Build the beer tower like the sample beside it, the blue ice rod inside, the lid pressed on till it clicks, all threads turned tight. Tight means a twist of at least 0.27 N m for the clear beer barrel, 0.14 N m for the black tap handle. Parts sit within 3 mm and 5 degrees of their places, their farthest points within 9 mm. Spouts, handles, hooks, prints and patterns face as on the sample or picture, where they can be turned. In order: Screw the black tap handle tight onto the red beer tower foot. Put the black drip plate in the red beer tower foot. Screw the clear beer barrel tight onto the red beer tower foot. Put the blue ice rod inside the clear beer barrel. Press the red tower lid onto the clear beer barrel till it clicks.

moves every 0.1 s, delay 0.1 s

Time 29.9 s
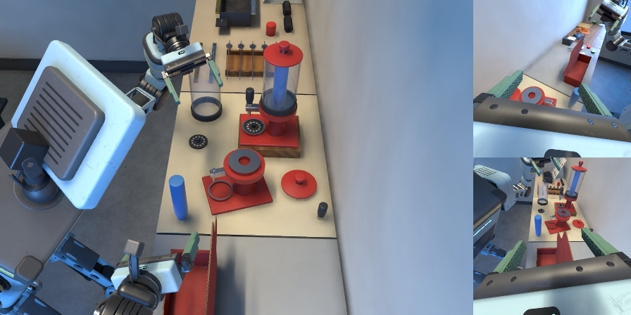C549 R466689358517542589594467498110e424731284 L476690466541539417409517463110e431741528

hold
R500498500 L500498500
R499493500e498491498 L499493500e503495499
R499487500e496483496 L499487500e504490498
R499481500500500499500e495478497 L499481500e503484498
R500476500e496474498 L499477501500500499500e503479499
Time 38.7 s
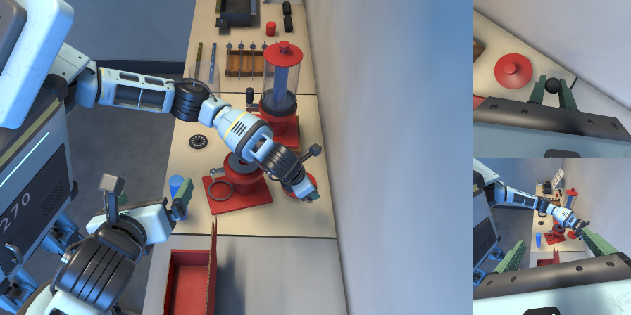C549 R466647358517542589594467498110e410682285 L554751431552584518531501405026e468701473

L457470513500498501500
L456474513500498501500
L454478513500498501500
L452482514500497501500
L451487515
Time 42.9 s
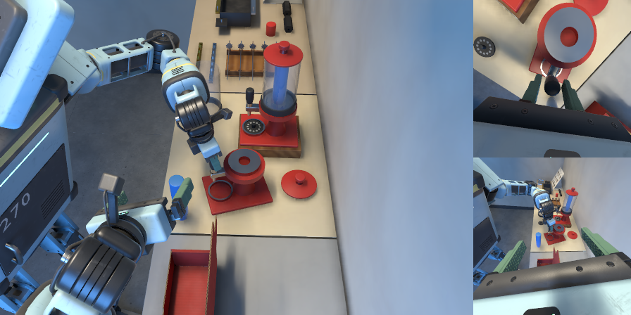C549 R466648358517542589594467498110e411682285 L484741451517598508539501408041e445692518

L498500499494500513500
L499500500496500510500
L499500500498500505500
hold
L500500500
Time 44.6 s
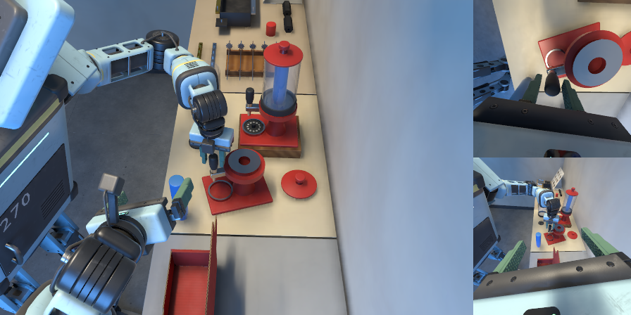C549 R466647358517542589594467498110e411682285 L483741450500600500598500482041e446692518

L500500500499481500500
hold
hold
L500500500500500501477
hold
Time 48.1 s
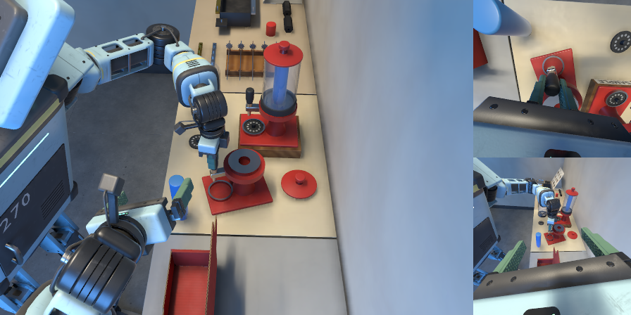C549 R466647358517542589594467498110e411682285 L483742450500600501533500595026e446688518

L500501500500539500500
L500501500499523500500
hold
hold
hold
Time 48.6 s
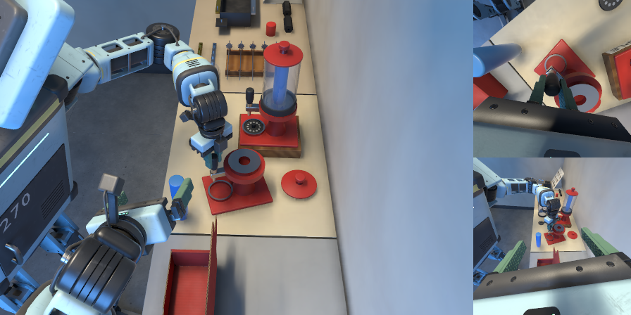C549 R466648358517542589594467498110e411682285 L483742450500600500572500569026e446687518

L500501500500499500514
hold
hold
L500499500499500500500
L500499500499491500500
L500500500500476500500
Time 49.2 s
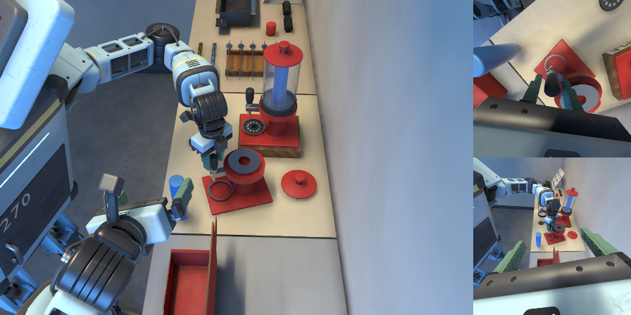C549 R466647358517542589594467498110e411682285 L483742450499600500572500569040e446687519

L500500500500462500500
L500500499500452500500
L500500500500447501500
L500500500500446501500
L500500500500445500500
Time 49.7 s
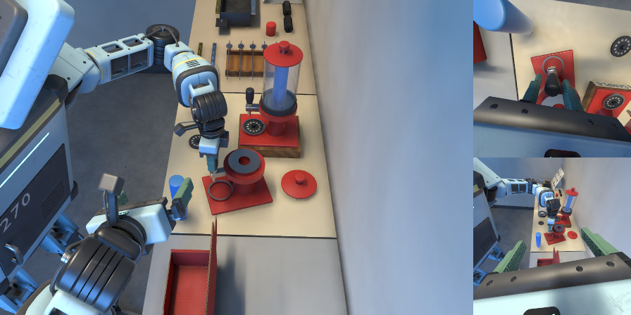C549 R466647358517542589594467498110e411682285 L483742450499600500507500600040e446688518

L500500500500446500500e500498501
L500500500500446500500
L500500500500446500500
L500500500500446500500
L500500500500445500500
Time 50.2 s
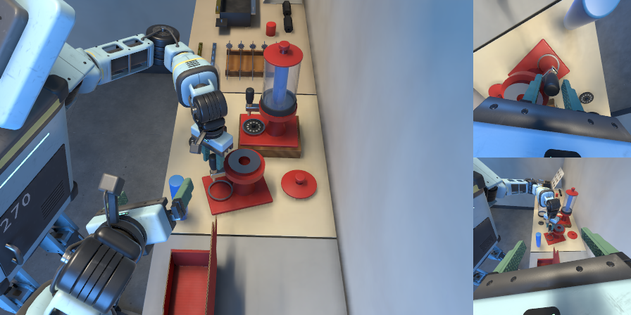C549 R466647358517542589594467498110e411682285 L483742450499600500418499557040e446688518

L500500500499445500500
L500500500499446500500
L500500500500446500500
L500500500500445501500
L500500500500446501500
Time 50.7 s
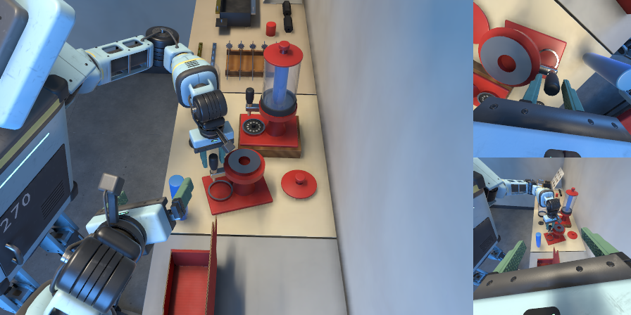C549 R466647358517542589594467498110e411682285 L483742450500600500405500467040e446690518

L500500500500446500500e500499500
L500500500500445500500
L500500500500445500500
L500501500500446501500
L500500500500446501500
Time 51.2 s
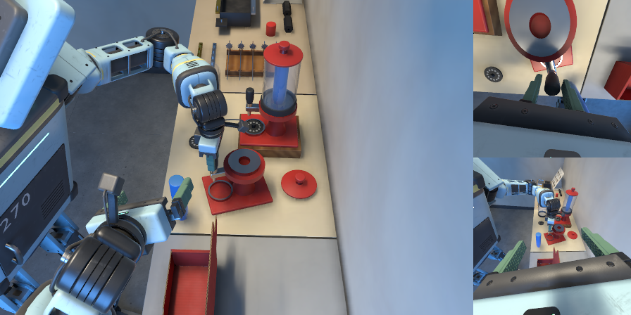C549 R466647358517542589594467498110e411682285 L483742450500600500491500400040e446691518

L500500500500446500500
L500500500500445500500
L500500500500445500500
L500500500500446501500e500499500
L500500500500450501500
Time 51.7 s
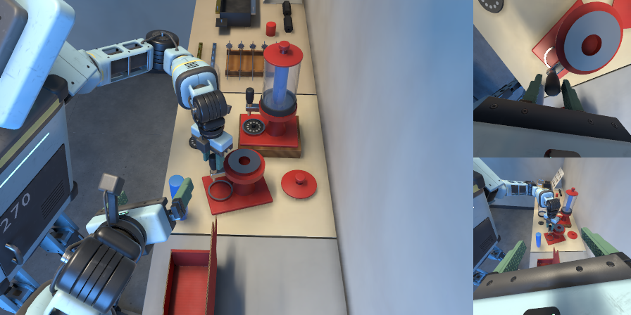C549 R466647358517542589594467498110e411682285 L483742450500600500581500442040e445692518

L500500500500456500500
L500501500500469500500
L500499500500486500500
hold
hold
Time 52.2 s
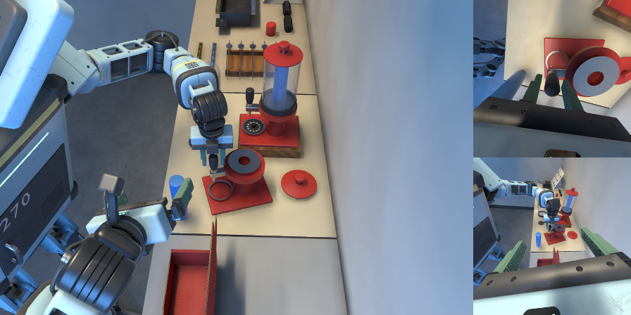C549 R466648358517542589594467498110e410682285 L483742450500600500600500505040e445692518

L500500500500500500478
hold
hold
hold
hold
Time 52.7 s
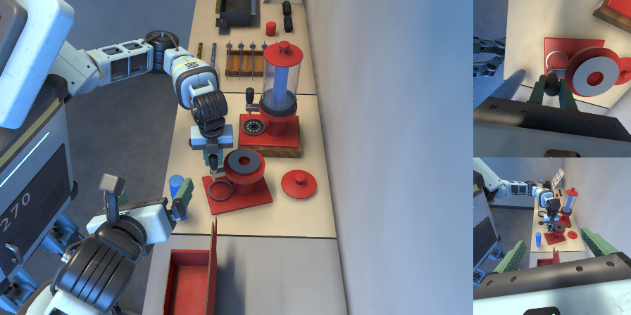C549 R466648358517542589594467498110e410682285 L483742450500600500600500505026e445692518

hold
L499500500500509500500
L499500500500525500500
L499500500500539500500
L499500500500548500500
L499500500500553500500
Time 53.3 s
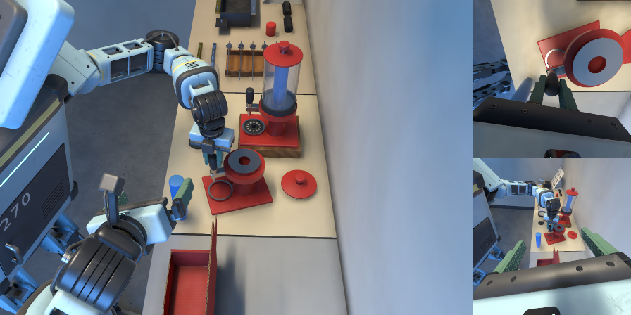C549 R466648358517542589594467498110e410682285 L483742450499600500593500463026e445692518

L499500500500555500500
L499500500500555499500
L499501500500555499500
L499501500500555499500
L499501500500556499500e501495501
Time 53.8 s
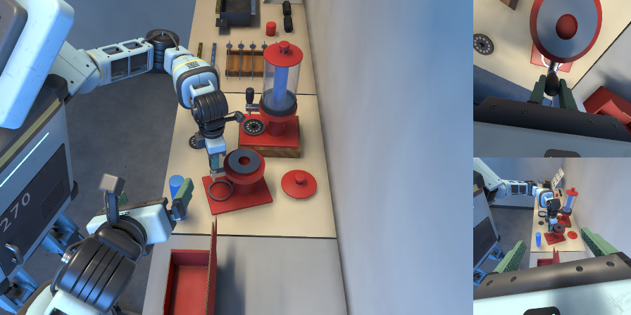C549 R466648358517542589594467498110e410682285 L483742450499600500516500401026e446691518

L499501500500555499500
L499501500500555499500
L499501500499555499500
L499501500499555499500
L499501500499556499500
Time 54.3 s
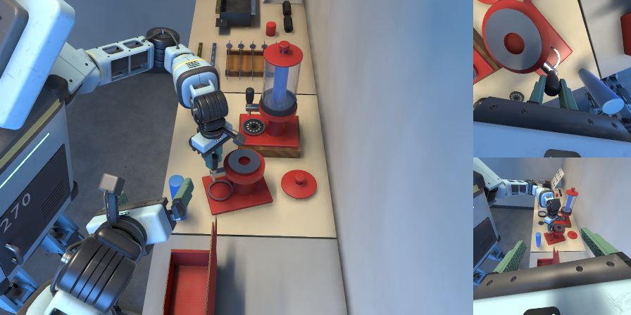C549 R466647357517542589594467498110e411682285 L483742450499600500423500436026e446690518

L499501500499555500500
L499501500500555500500
L499501500500555499500
L499501500499555500500e499494502
L499501500499555500500
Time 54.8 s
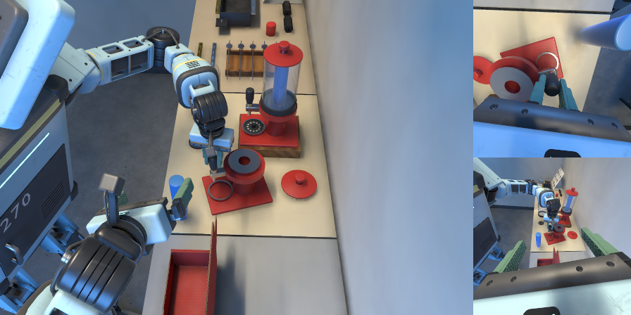C549 R466648358516542589594467498110e411682285 L483742450499600501406499534026e446690518

L499501500500555500500
L500501500500554500500
L500501500499555500500
L500501500499555500500
L500501500500555500500
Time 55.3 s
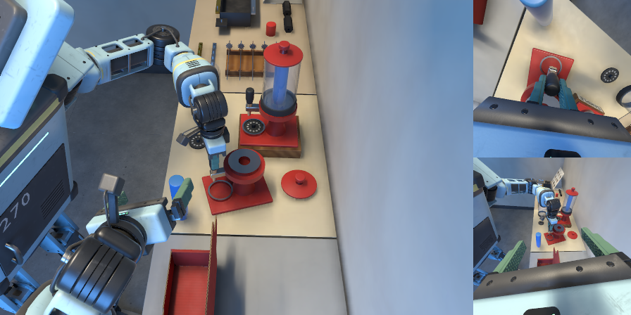C549 R466648358517542589594467498110e410682285 L483742450499600501472499596026e446688518

L500501500500554500500
L500501500499551500500
L500501500499544500500
L500501500500531500500
L500501500499514500500
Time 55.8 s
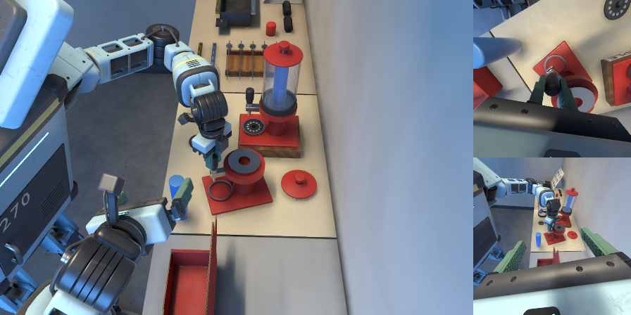C549 R466647357517542589594467498110e410682285 L483742450499600501568500574026e446688518

hold
L500501500500500500500
hold
hold
L500501500500500500515
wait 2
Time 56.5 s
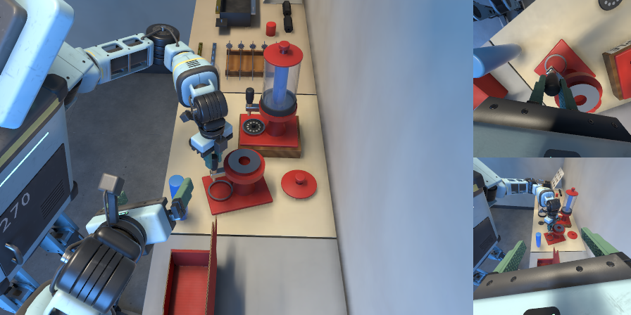C549 R466648358517542589594467498110e410682285 L483742450499600501573500568031e446688518

hold
L500500500499491500500
L500500500500475500500
L500500500500461500500e501498500
L500500500500452500500
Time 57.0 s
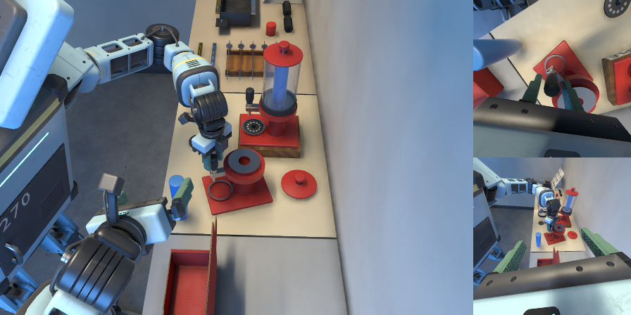C549 R466647358517542589594467498110e410682285 L483742450499600500560500580041e446688518

L500499500500448500500
L500499500500446500500
L500500500500446500500
L500501500500446501500
L500500500499445500500
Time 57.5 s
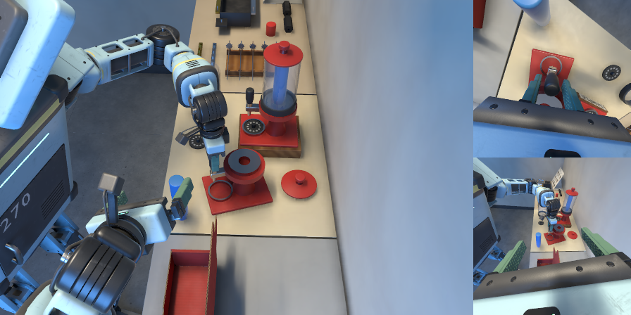C549 R466647358517542589594467498110e411682285 L483742450500600501467499594041e446688518

L500500500499445500500
L500500500500446500500
L500500500500446501500e501499499
L500500500500446500500
L500500500500445500500
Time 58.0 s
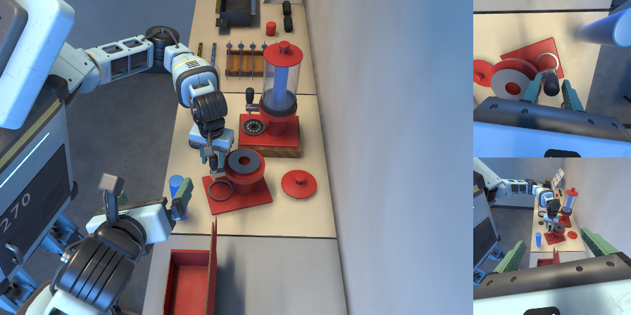C549 R466647358517542589594467498110e411682285 L483742450499600500402499519041e446689518

L499500499500445500500
L500500500500446500500
L500500500500446501500
L500500500500445501500
L500500500500445500500
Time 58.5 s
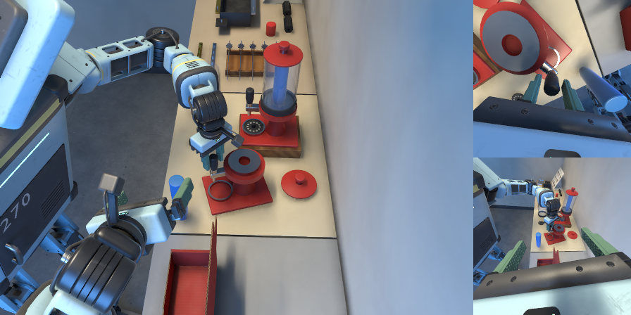C549 R466648358517542589594467498110e411682285 L483742450499600500434500425041e446690518

L500500500500446500500
L500500500500446500500e500499500
L500500500500445500500
L500500500500446500500
L500501500500446501500
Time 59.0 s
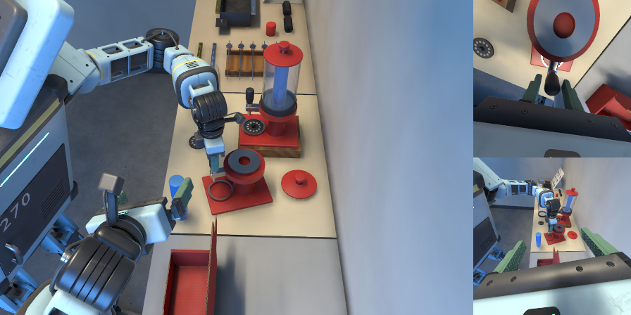C549 R466647358517542589594467498110e411682285 L483742450500600500532500405041e446691518

L500500500500446500500
L500500500500445500500
L500500500500450500500
L500500500500456500500
L500500500500469500500
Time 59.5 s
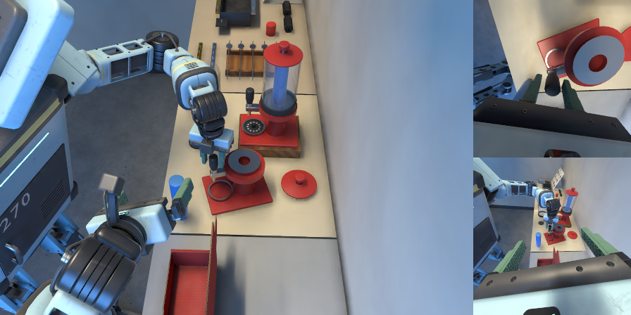C549 R466648358517542589594467498110e411682285 L483742450500600500597500477041e445693518

L500500500500486500500
hold
hold
L500500500500501500477
hold
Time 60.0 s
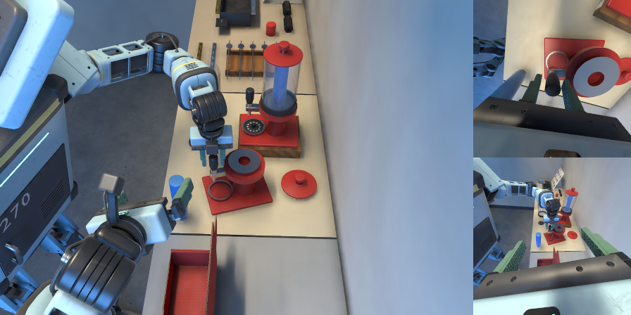C549 R466647358517542589594467498110e411682285 L483742450500600500600500505041e445693518

hold
hold
L499500500500508501500e501496501
L499500500500524501500
L499500500500539500500
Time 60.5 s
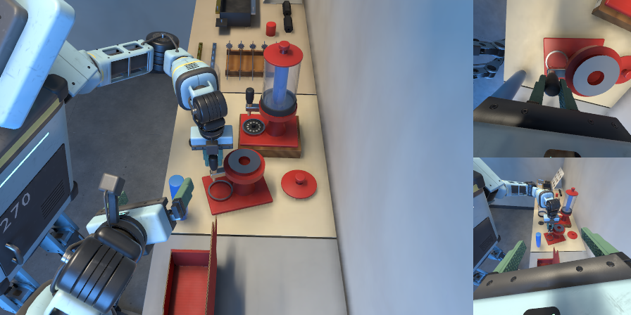C549 R466648358517542589594467498110e411682285 L483742450500600500600500500026e445693518

L499500500500548500500
L499500500500553500500
L499500500500555500500
L499500500500555500500
L499500500500555500500
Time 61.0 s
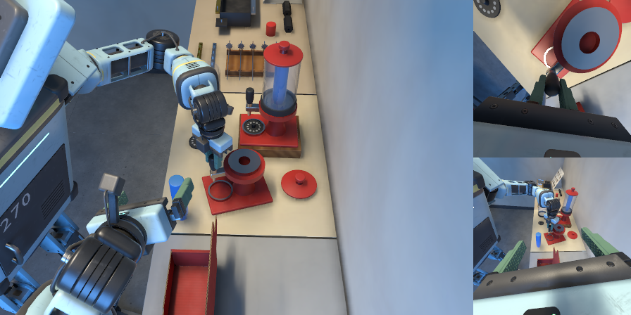C549 R466648358517542589594467498110e411682285 L483742450500600500562500422026e446692518

L499500500500554500500
L499500500500554500500
L499500500500555499500
L499500500500556499500e500494502
L499500500500555500500
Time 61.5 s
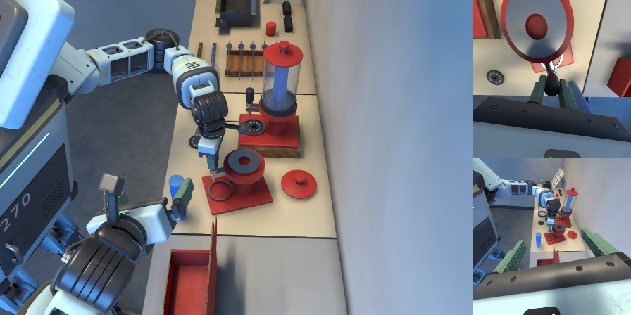C549 R466648358517542589594467498110e411682285 L483742450499600500475500403026e446691518

L499500500500555500500
L499500500500555499500
L499500500500554499500
L499500500500554500500
L499500500500555500500
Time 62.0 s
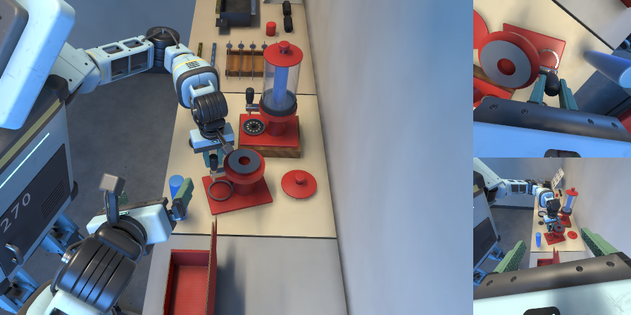C549 R466648358517542589594467498110e411682285 L483742450499600501401499483026e446689518

L499500500500554500500
L499500500500555500500
L499500500499555500500
L499500500499555500500e500495501
L499500500500555500500
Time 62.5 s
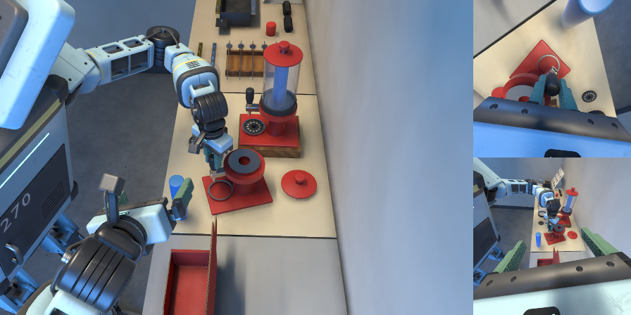C549 R466648358517542589594467498110e411682285 L483742450499600501436499577026e446689518

L499500500500554500500
L499500500499554500500
L499500500499554500500
L499500500499551500500
L499500500499544500500
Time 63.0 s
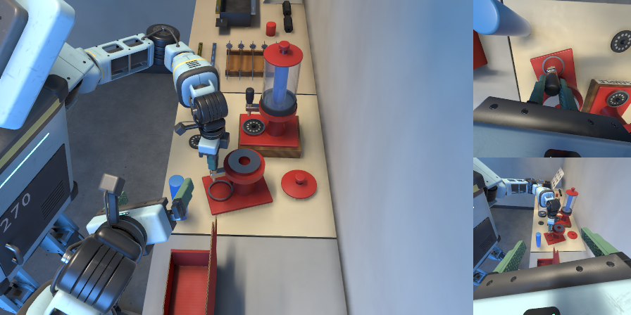C549 R466648357517542589594467498110e411682285 L483742450499600501533500594026e446688518

L499500500499531500500
L499500500499515500500
hold
hold
L499500500499499500514
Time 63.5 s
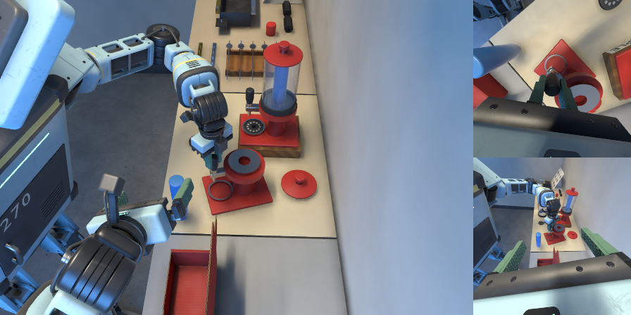C549 R466648357517542589594467498110e411682285 L483742450499600501573500568026e446688518

hold
hold
hold
L501500500500497500500
L501500500500484500500
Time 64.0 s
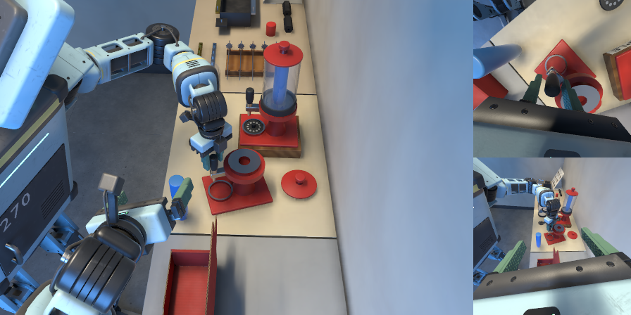C549 R466647358517542589594467498110e411682285 L483742450499600500573500569040e446687519

L500500500500469500500
L500500500500457500500e501498500
L500500500500450500500
L500500500500448500500
L500500500500447501500
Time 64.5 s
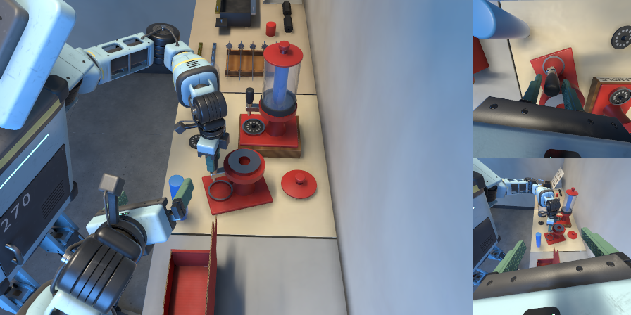C549 R466648358517542589594467498110e411682285 L483742450500600500519500598040e446687519

L500500500500447501500
L500500500500446500500
L500500500500446500500
L500500499500447500500
L500500500500447500500
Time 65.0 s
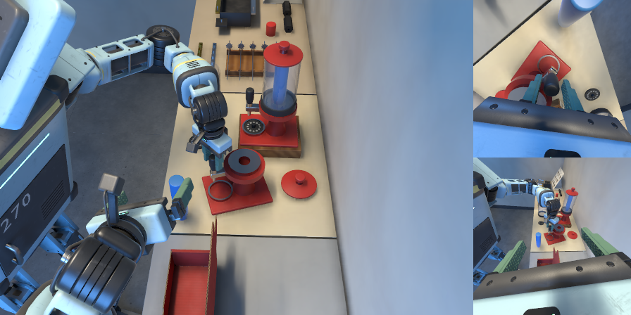C549 R466647358517542589594467498110e411682285 L483742450499600500433499574040e446689518

L500500500500446500500
L500500500500447500500e499498501
L500500500500447500500
L500500500500446500500
L500501500500446500500
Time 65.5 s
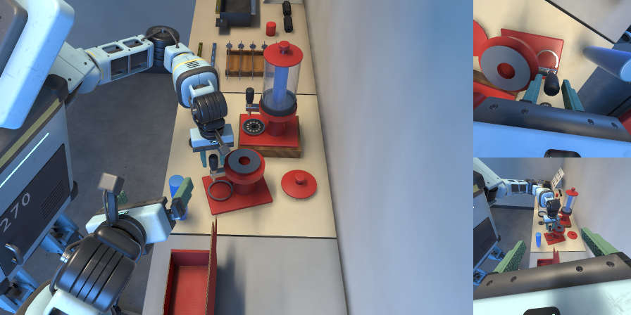C549 R466647358517542589594467498110e411682285 L483742450500600500404500472040e446689518

L500500500500447500500
L500500500499447500500
L500500500500446500500
L500500500500446501500
L500500500500447501500
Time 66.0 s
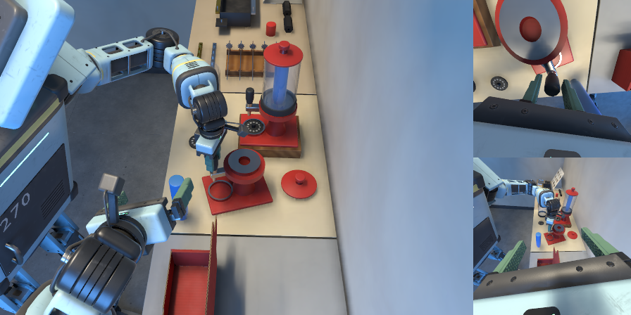C549 R466647358517542589594467498110e411682285 L483742450500600500474500403040e446691518

L500500500500447500500
L500500500500447500500e500499501
L500500500500448500500
L500499500500453500500
L500499500500462500500
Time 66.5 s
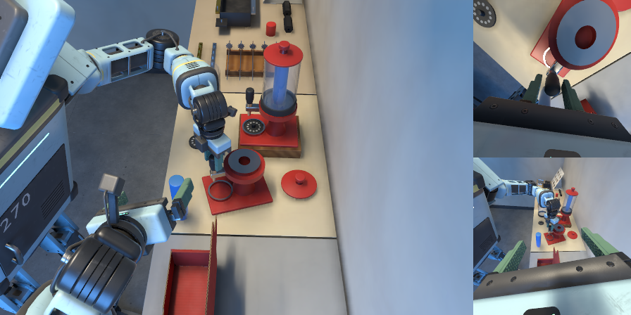C549 R466648358517542589594467498110e411682285 L483742450500600500568500426040e446692518

L500500500500478500500
hold
hold
L500500500500500500478
hold
